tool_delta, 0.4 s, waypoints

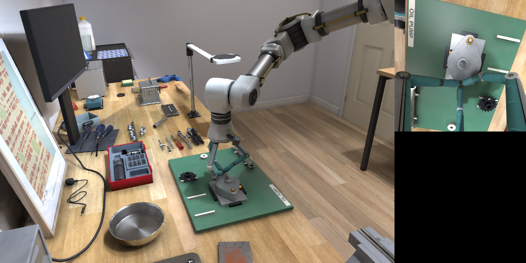R 52 564 825, 0 100 0, -100 0 5, 8, tips 0 -8 166, 10 6 167, -10 6 167. Base. Camera 605, -2 43 90, 100 5 0

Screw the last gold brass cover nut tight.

R499500502500500616492t500504498i493496496m507497497 B500500500
